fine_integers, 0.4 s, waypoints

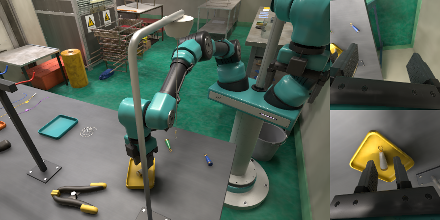R 837 -80 49, 4 11 -99, -3 99 11, 33. L 571 212 314, 0 0 -100, 0 100 0, 94. Camera 1122 269 579, -61 -54 -58, -65 76 -1
83675,-7980,4906,-443,30919,1671,3254,57055,21186,31395,-4,-31412,14,9400

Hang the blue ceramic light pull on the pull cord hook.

76011,-8255,6524,-3565,30819,1184,3854,57061,21184,31399,-3,-31415,9,9400
